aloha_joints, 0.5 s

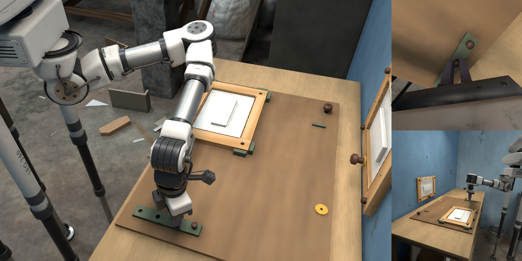R joints -25 100 96 126 86 79 -131, 547 -239 884, 0 0 -100, 51 -86 0, 15. Torso joints 636. Base. Camera 652 -685 1594, -8 73 -68, 100 9 -2
[-0.430, 1.740, 1.683, 2.202, 1.496, 1.376, -2.295, 0.13, 0.636, 0.000, 0.000, 0.000]

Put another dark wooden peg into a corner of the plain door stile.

[-0.453, 1.773, 1.623, 2.203, 1.435, 1.405, -2.274, 0.00, 0.636, 0.000, 0.000, 0.000]
